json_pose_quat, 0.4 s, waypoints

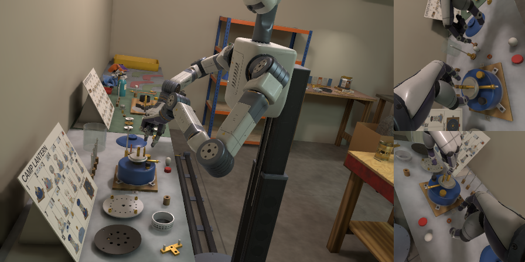R 395 -163 982, -13 19 -97, 81 58 0, 31, tips 15 15 124, 15 78 126, 6 44 74, -10 40 66, -22 39 60. L 434 7 1003, 26 14 -96, -47 88 0, 28, tips 15 -18 125, 15 -76 125, 6 -44 74, -10 -40 66, -22 -39 60. Base. Camera 513 1325 1538, -19 -92 -33, -98 14 15
{"right": {"position": [0.395, -0.163, 0.982], "rotation": [0.104, -0.453, -0.884, -0.054], "gripper": 0.031, "thumb": [0.015, 0.015, 0.124], "index": [0.015, 0.078, 0.126], "middle": [0.006, 0.044, 0.074], "ring": [-0.010, 0.040, 0.066], "little": [-0.022, 0.039, 0.060]}, "left": {"position": [0.434, 0.007, 1.003], "rotation": [0.142, -0.239, 0.960, 0.036], "gripper": 0.028, "thumb": [0.015, -0.018, 0.125], "index": [0.015, -0.076, 0.125], "middle": [0.006, -0.044, 0.074], "ring": [-0.010, -0.040, 0.066], "little": [-0.022, -0.039, 0.060]}, "base": [0.000, 0.000, 0.000]}

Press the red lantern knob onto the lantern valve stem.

{"right": {"position": [0.343, -0.105, 0.895], "rotation": [0.203, -0.516, -0.823, -0.127], "gripper": 0.030, "thumb": [0.015, 0.016, 0.125], "index": [0.015, 0.079, 0.126], "middle": [0.006, 0.044, 0.075]}, "left": {"position": [0.438, 0.088, 1.091], "rotation": [0.077, -0.304, 0.949, 0.026], "gripper": 0.027, "thumb": [0.015, -0.017, 0.125], "index": [0.015, -0.077, 0.125], "little": [-0.021, -0.039, 0.060]}, "base": [0.000, 0.000, -0.001]}
